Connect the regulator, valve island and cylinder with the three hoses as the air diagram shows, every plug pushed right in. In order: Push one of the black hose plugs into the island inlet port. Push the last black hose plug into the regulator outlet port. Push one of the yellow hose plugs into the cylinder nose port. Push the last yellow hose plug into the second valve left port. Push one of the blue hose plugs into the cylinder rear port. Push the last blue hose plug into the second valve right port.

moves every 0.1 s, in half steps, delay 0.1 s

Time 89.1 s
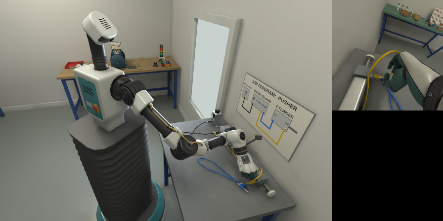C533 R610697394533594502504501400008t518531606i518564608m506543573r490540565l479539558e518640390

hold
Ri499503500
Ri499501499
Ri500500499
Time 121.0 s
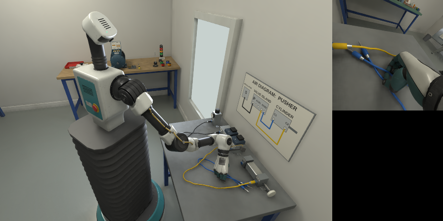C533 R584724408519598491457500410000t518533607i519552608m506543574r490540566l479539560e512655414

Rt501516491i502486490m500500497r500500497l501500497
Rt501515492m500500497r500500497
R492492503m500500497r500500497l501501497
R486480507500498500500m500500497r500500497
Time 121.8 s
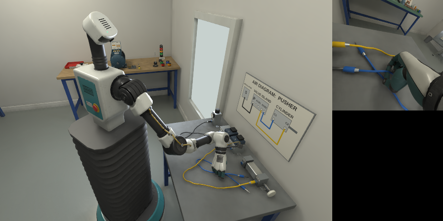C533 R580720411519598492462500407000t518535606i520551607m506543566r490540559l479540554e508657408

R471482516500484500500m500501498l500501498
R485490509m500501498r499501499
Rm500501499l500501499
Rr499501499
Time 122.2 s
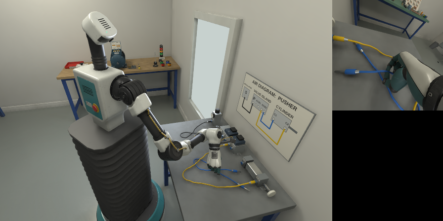C533 R575716414520598495473500404000t518535606i520551607m506544563r490541557l478541552e503658402

R500498502500498500500r500502499
hold
hold
R498496500
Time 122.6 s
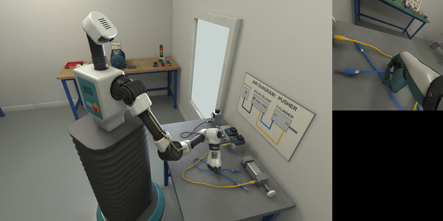C533 R575717414520598495474500404000t518535606i520551607m506545563r490543556l478542551e503658402

R494496502
R486496507500492500500
R473496512500484498500
R459494519500476496500
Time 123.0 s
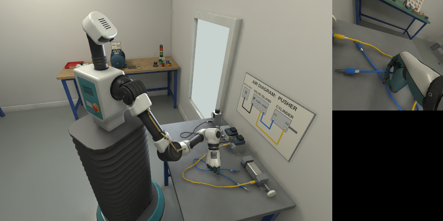C533 R573717415520598495477500403000t518535606i520551607m506545563r490543556l478542551e502658401

R449494523500470496500
R444496526500466496500
R446496526500466498500
R452500525500466498500
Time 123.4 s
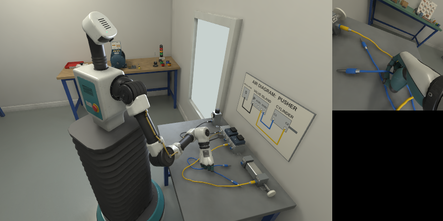C533 R564716420523597500497500400000t518535606i520551607m506545563r490543556l478542551e493661395

R459502523500468498500
R465508520500474498500
R473514516500480500500
R481522511500488500500
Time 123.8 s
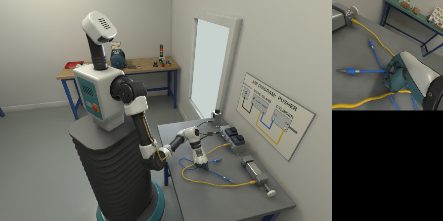C533 R556717424524597504517500402000t518535606i520551607m506545563r490543556l478542551e483663393

R488522507500494500500
hold
R498502502
hold
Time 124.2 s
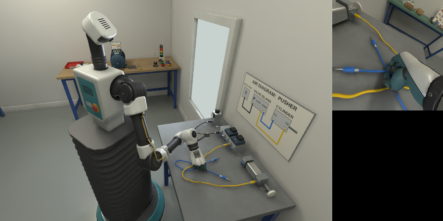C533 R554721425523597505522500402000t518535606i520551607m506545563r490543556l478542551e478665394

hold
R500500502
Ri502487492
R500500502t500507497i500496496m500500502r500499502l500499501
Rt499493500i498512500m500499507r500499503l500499503
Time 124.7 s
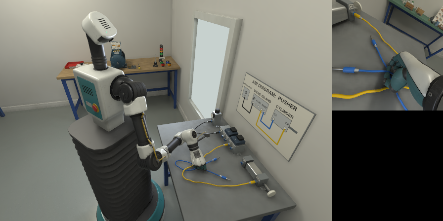C533 R554721425523597505521500402000t518535606i520551607m506545563r490543556l478542551e478665394

Rt498486501i497523500m500501507r500498508l501498507
R498498502t497482501i497524500m500500506r500499505l501499504
Rt498487501i498515500m500501504
Rt500494500i499505500m500499504r500500502l500500502
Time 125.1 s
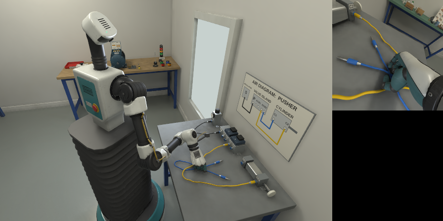C533 R554722426523597505521500402020t516523607i517571607m506545570r490541562l479540557e478665394

hold
R500492502r500500502
R502472500r500500502l500500501
R504450498500504496500
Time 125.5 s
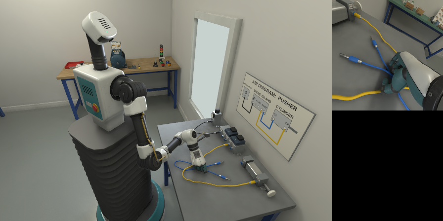C533 R554721426523597505521500402028t516517607i516577607m506544574r490541564l478540558e478665394

R516440493499512490500r500499501
R529446486499522484500t501506500i501494500l501499501
R541460481499530482500t501507500i501497500
R549474477501534484500t500506499i501495499m500500499r500500499l501500499
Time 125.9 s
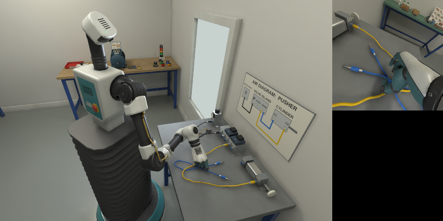C533 R557712424529596503514499401027t516518607i516575608m506544574r490540566l478539559e483663391

R554490474503536490500t501507500i501495500m500500501r499500500l500501500
R556500472504536496500i500495500r500500501l500501500
R552508475502534502500t501504500i500496501m500500501r500500501l500500501
R547512479500530504500t500499500i500496501
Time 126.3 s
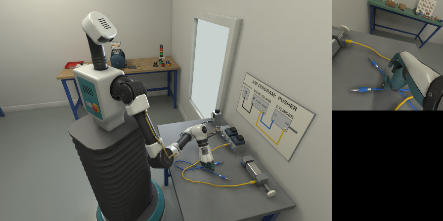C533 R568709418537593497490500401014t517527607i517569607m506544574r490540566l479540559e493659393

R535514486500524504500t500500499i500497500
R525510490500518504500t499498499
R512504495t500505498i501493497m500500498r500500498l500500498
Rt500500501i500499500m500500499r500500499l501500500
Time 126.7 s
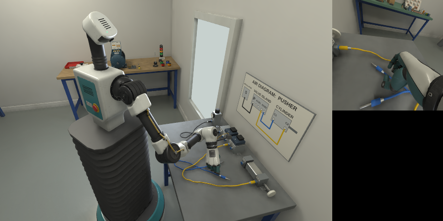C533 R576712414533594491472500404012t517528606i517565608m506544575r490540566l479539560e501658399

R498498500t501504499i501496498m500500499r500500499l500500499
Rt500499501i499503501m500500501r500500501l500500501
hold
R500504498500504500500
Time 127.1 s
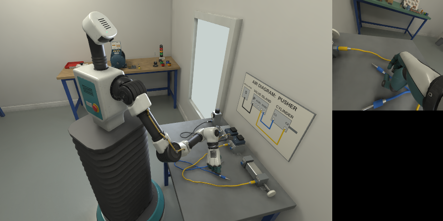C533 R576713413532594490471500404007t518530605i518562606m506544573r490540565l479539559e501658400

R503520492500510500500
R505534490500512498500
R503540488498512498500
R501538492
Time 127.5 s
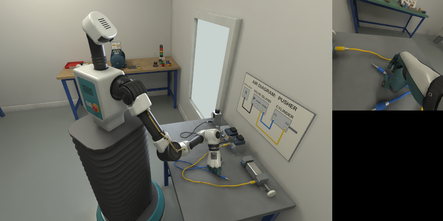C533 R577717412532594489466500406010t517529606i518565608m506544574r490540566l478539560e502659402

R500530496500504500500
R498518500500502500500
hold
hold
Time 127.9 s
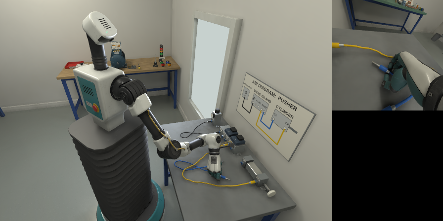C533 R578723411532594487463500407010t517529606i518565608m506544574r490540566l478539560e502660406

hold
Rt500505500i501495500
hold
Ri501495500
Rt500502500i500495500
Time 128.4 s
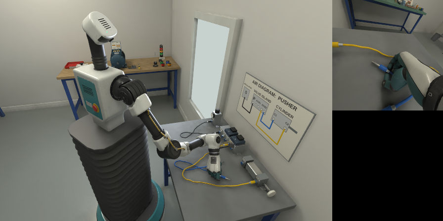C533 R577724411532594487462500407005t517532606i518561608m506544574r490540566l478539560e502660407

Ri500495500
Rt500502500i500495500
Rt500499500i500499500
Rt501504497i501496497m500500499r500500498l501500499
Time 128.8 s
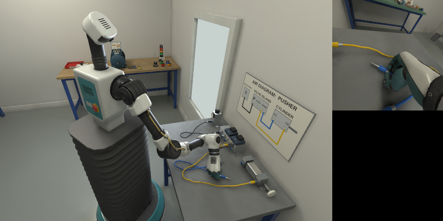C533 R577724411532594487462500407001t517534607i518556608m506544574r490540566l478539560e502660407

R500498500t501509494i502491494m500500497r500500497l501500497
Rt502513493i503488493
Rt501513494i502488493m500500497r500500497l501500497
Rm500500497r500500497
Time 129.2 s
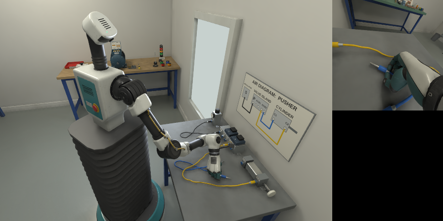C533 R578724410532594487462500407000t518536605i519554607m507544572r490540564l479539557e502660407

R498488502i502488493m500500497l500500498
R498472502t501513493m500500497r500500497l500500498
R498456500t502513493i501487493m500500497l500500498
R498448500
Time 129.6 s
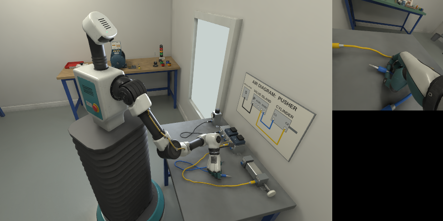C533 R578722411532594487462500407000t517536606i521554607m507544568r490540561l479539555e502660406

R498456500m500500497r500501498l500501498
R498474500
hold
Rt502514492i503487492m500501498r500501498l500501499
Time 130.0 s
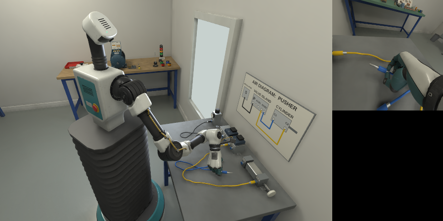C533 R577714410532594487462500407000t517536606i519554608m507544565r490540558l479540552e503658401

hold
hold
R500496506504494502500r499502499l500501499
R503494510508486503500
R505492512510478505500
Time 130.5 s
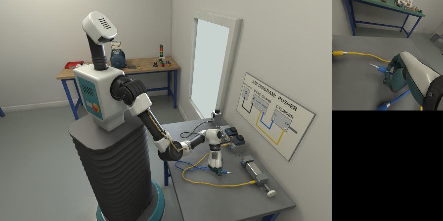C533 R578714411531594488463500407000t517536606i519554608m507545563r490542556l478542551e503657401

R503492514512474507500
R505492516514470507500
R505492518516470507500
R507492518514470507500
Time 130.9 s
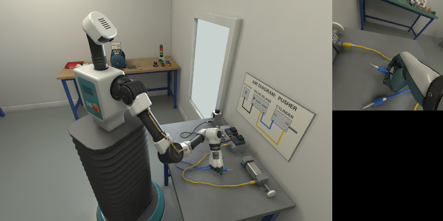C533 R579714414528596501479507402000t517536606i519554608m507545563r490543556l478542551e503655395

R507492518515470509500
R505494518515470509500
R509492519515470509500
R517496521513470509500
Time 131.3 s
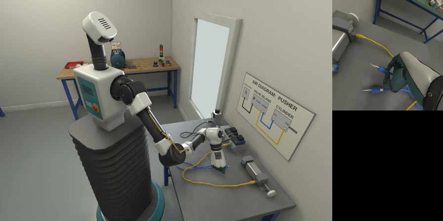C533 R580713418521596517499517401000t517536606i519554608m507545563r490543556l478542551e505650388

R529502522511472509500
R545512521508482507500
R557518520504492504500
R553516519
